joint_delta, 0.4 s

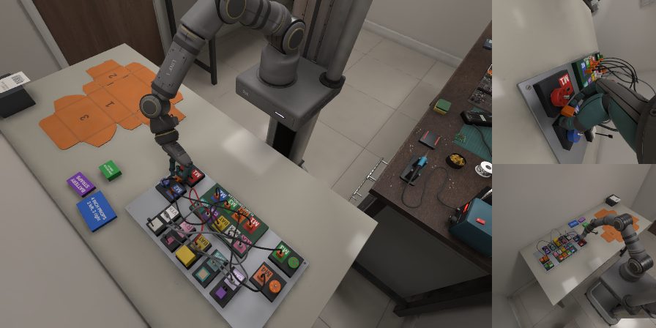R joints 10 51 1 88 -124 -49 22, 556 34 32, 40 3 -92, -16 99 -4, 17, tips 14 18 105, 13 58 105, 6 37 61. Torso joints 581. Base. Camera 748 437 696, -45 -36 -82, -67 74 5

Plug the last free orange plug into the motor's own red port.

R513503510503527502503501t499500500i500500500m500500501 B500500500
